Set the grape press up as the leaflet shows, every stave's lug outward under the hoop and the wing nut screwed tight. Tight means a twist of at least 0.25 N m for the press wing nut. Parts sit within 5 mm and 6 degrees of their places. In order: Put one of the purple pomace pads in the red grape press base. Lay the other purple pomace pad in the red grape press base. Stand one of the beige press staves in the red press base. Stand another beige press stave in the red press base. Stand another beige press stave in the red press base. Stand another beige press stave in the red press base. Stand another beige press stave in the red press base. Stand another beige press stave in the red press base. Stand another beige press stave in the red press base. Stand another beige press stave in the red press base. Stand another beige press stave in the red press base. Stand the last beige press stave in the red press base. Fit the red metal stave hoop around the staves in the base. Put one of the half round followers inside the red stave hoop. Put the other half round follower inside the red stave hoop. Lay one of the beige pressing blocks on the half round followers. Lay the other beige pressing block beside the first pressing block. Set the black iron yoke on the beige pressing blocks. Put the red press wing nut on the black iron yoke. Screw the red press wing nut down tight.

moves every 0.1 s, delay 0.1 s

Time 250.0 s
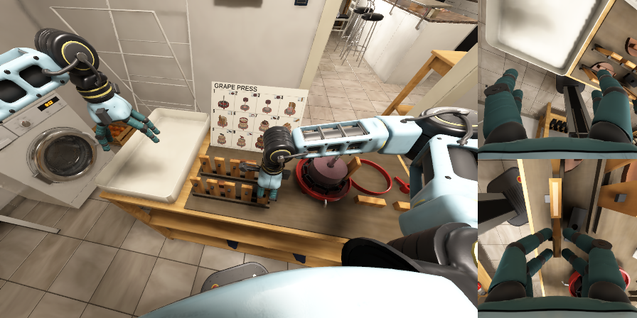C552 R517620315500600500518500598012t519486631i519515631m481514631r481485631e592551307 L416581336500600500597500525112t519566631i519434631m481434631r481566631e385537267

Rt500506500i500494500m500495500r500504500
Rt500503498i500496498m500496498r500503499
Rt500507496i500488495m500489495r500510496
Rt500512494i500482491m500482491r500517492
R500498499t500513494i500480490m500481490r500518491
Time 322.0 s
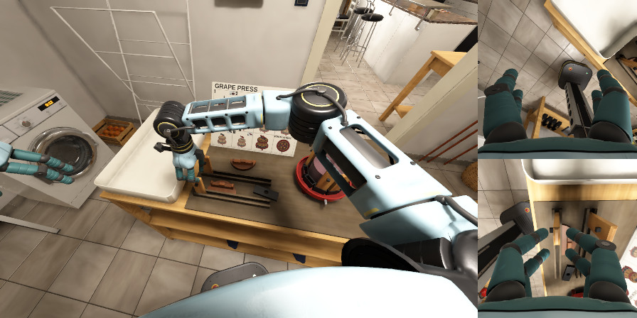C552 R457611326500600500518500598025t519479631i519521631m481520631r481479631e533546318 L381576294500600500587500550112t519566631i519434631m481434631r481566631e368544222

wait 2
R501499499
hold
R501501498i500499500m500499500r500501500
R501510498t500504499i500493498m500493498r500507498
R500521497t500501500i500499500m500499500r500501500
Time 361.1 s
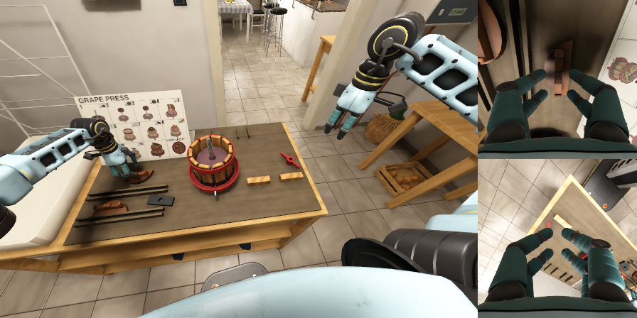C552 R566576341500600500433500426011t519486631i519514631m481514631r481485631e611544283 L383633344500600500477500597032t519524631i519476631m481476631r481524631e387559270

L500520500t500495498i500508498m500507498r500493498
L501526500t500499500i500501500m500501500r500499500
L500523499t500495499i500508498m500507498r500493498
L500515499t500497501i500503501m500502501r500497501
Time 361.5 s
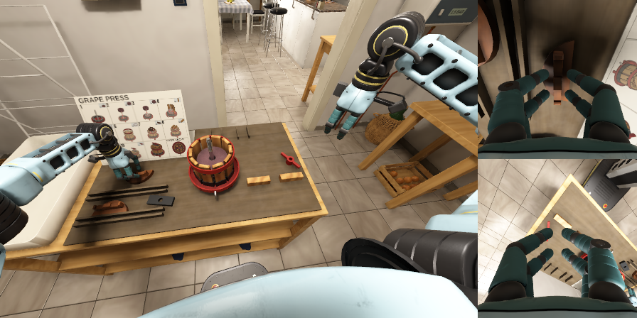C552 R566576341500600500433500426011t519486631i519514631m481514631r481485631e611544283 L383640345500600500477500597025t519521631i519480631m481480630r481520630e389563271

Lt500496501i500504501m500503501
Lt500496501i500503501m500502501r500498501
Lt500495500i500505500m500504500r500496500
Lt500494500i500506500m500504500r500496500
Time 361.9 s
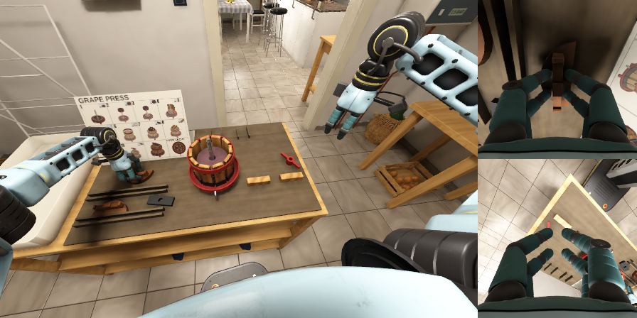C552 R566576341500600500433500426011t519486631i519514631m481514631r481485631e611544283 L383642345500600500477500597013t519515631i519486631m481484631r481516631e390564272

Lt500494500i500505500m500504500r500496500
Lt500499500i500501500m500504501r500496501
Li500500499m500504500r500496500
Lt500493497i500509496m500506497r500494497
Lt500486495i500519492m500515493r500485493
Lt500481492i500526487m500523488r500477488
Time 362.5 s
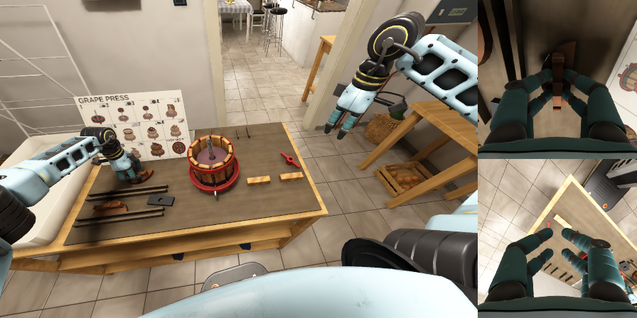C552 R566576341500600500433500426011t519486631i519514631m481514631r481485631e611544283 L383642345500600500477500597009t519512631i519487631m481487631r481512631e390564271

L501497499t500483492i500526487
L501488498
L504476497e493485497
L513462493500501500500i500525487
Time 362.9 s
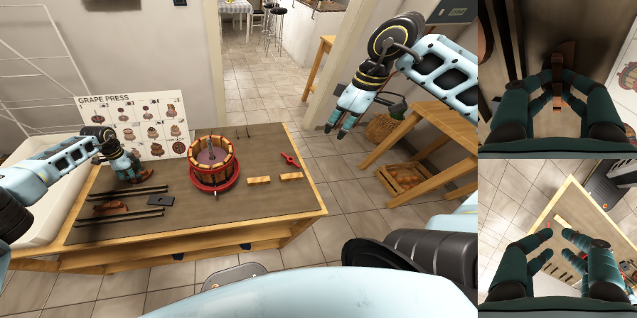C552 R566576341500600500433500426011t519486631i519514631m481514631r481485631e611544283 L384639344500600500477500597008t519511631i519487631m481487631r481512631e389562271

L525452489
L541448483499502500500
L553448480
L562449480498502499500
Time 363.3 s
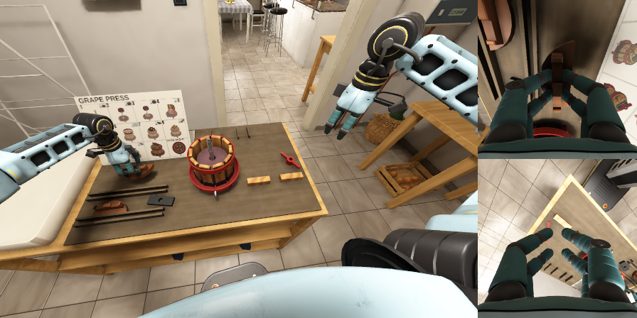C552 R566576341500600500433500426011t519486631i519514631m481514631r481485631e612544283 L395624341499600500479499598008t519511631i519487631m481487631r481512631e383553266

L565450481498502499500
L567450484498503499500
L568451486498503499500
L569451490
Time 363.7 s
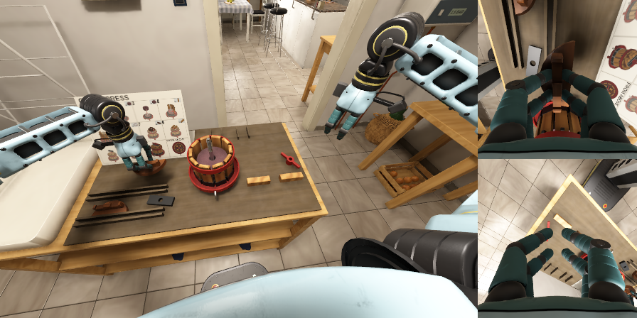C552 R566576341500600500433500426011t519486631i519514631m481514631r481485631e611544283 L416608335499600499481501598008t519511631i519487631m481487631r481512631e383547267

L571454492498502499500e525478524
L574461496497502499500
L578470499497503499500
L580478504498503499500
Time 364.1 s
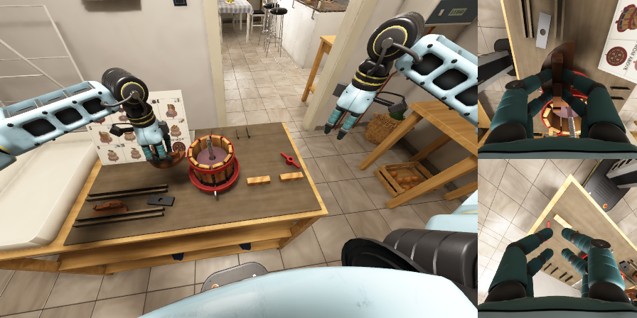C552 R566576341500600500433500426011t519486631i519514631m481514631r481485631e611544284 L440595334500600497484503599008t519511631i519487631m481487631r481512631e393540276

L579485507499503499500
L571495508499502499500
L558503508499502499500
L539510506
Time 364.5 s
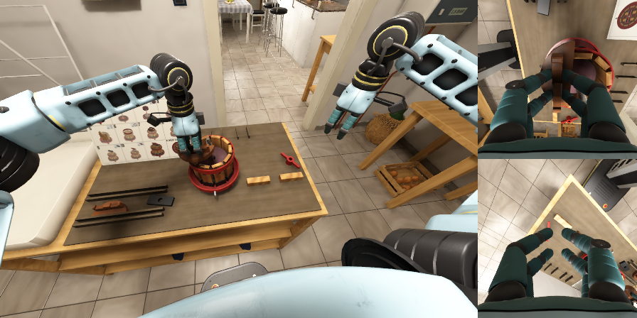C552 R565576341500600500433500426011t519486631i519514631m481514631r481485631e611544283 L464592337500600495487505599008t519511631i519487631m481487631r481512631e409539285

L522512503
L509510501
hold
hold
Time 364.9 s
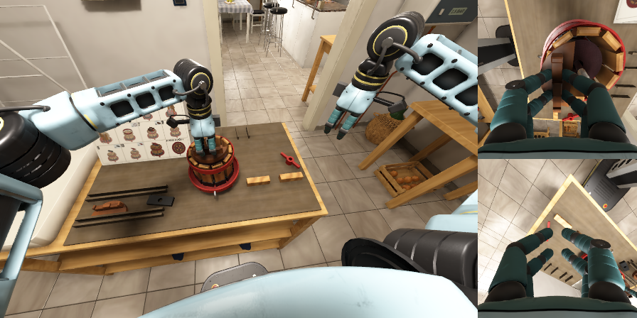C552 R565576341500600500433500426011t519486631i519514631m481514631r481485631e611544283 L470595338500600494487506599008t519511631i519487631m481487631r481512631e414541287

hold
L500500498
hold
hold
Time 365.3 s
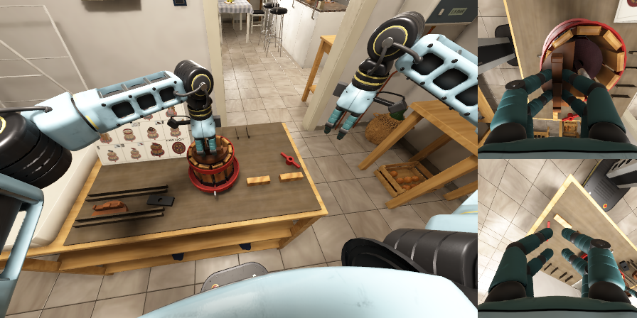C552 R565576341500600500433500426011t519486631i519514631m481514631r481485631e611544283 L470595338500600495487505599008t519511631i519487631m481487631r481512631e414541287

hold
hold
hold
L498499498t500485493i500525488m500523488r500478488
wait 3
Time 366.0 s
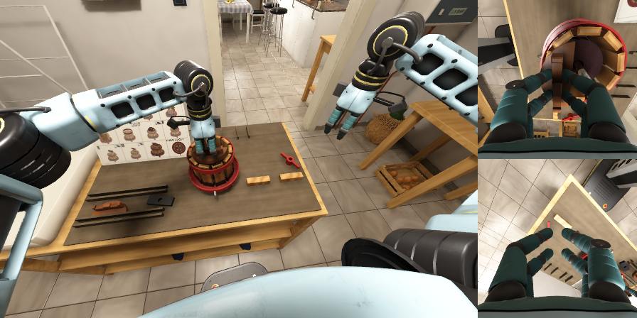C552 R565576341500600500433500426011t519486631i519514631m481514631r481485631e611544283 L469595338500600495487505599008t519511631i519487631m481487631r481512630e414541287

hold
L497503506499501500500
L496507511
L496513512499501500500
L497517508
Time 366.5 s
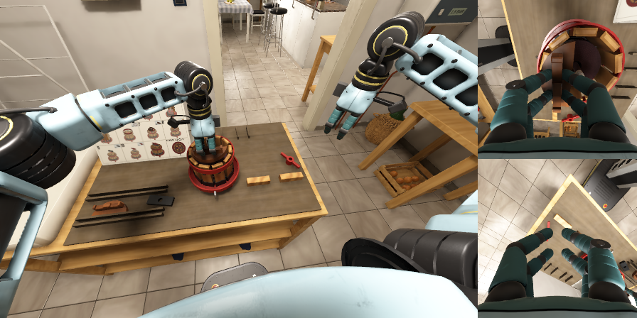C552 R565576341500600500433500426011t519486631i519514631m481514631r481485631e611544283 L469597341500600493488507599008t519511631i519487631m481487631r481512630e416542288

L498520503
L498522500
L499524499
L499526498500500500500
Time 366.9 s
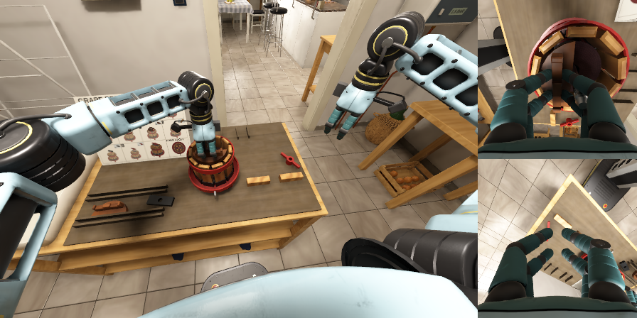C552 R565576341500600500433500426011t519486631i519514631m481514631r481485631e611544283 L468605342500600493488507599008t519511631i519487631m481487631r481512630e417545289

L499524498
L499519498
L499512499
hold
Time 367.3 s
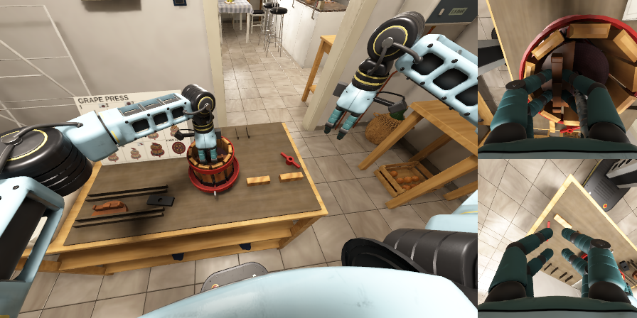C552 R565576341500600500433500426011t519486631i519514631m481514631r481485631e611544283 L468612342500600493488507599008t519511631i519487631m481487631r481512630e417549289

hold
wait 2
Lt500489495i500519491m500518491r500484492
L499499498t500496499i500507498m500506498r500494498
L499498498t500501500i500499500m500499500r500501500
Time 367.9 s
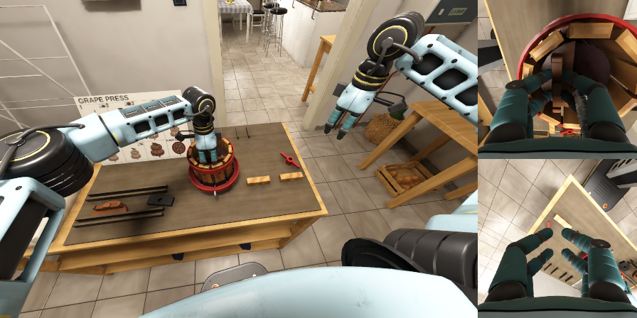C552 R565576341500600500433500426011t519486631i519514631m481514631r481485631e611544283 L468612342500600493488507599009t519512631i519487632m481487631r481512631e417549289

L499496499t500503500i500497500m500497500r500503500
L499486499t500505500i500495500m500496500r500505500
L499472499
L499452498
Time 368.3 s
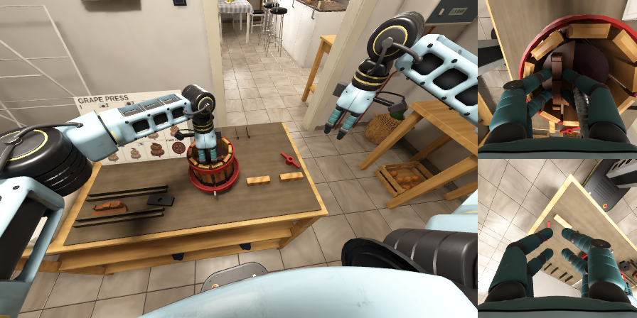C552 R565576341500600500433500426011t519486631i519514631m481514631r481485631e611544283 L468609342500600493488507599018t519516631i519483632m481483631r481516631e417547289

L495439496t500505500i500495500m500496500r500505500
L477443490t500507500i500494499m500494500r500508500
L456458484501500500500m500494500r500509500
L435486478
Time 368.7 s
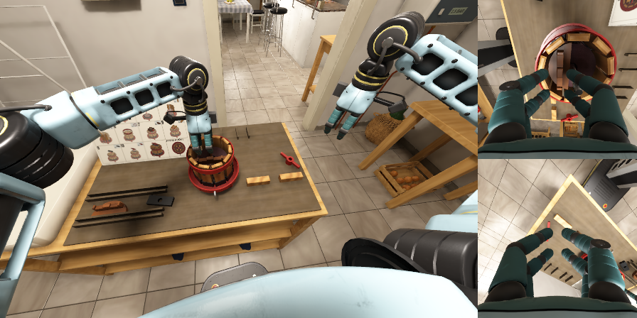C552 R565576341500600500433499426011t519486631i519514631m481514631r481485631e610544283 L462591340500600494488506599029t519523631i519477631m481478631r481523631e410539286

L424510475501499500500r500502501
L420527473r500499500
L420534472501499500500
L421536471e449513453
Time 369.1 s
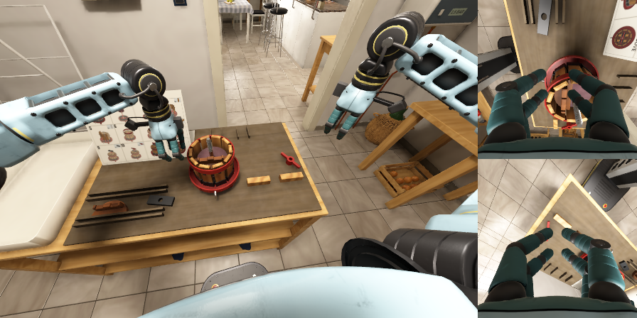C552 R566576341500600500433500426011t519486631i519514631m481514631r481485631e611544283 L438596332501600496487504599032t519524631i519476631m481476631r481525631e391542274

L421536470
L420536471501499501500
L420536471
L420536472501499501500
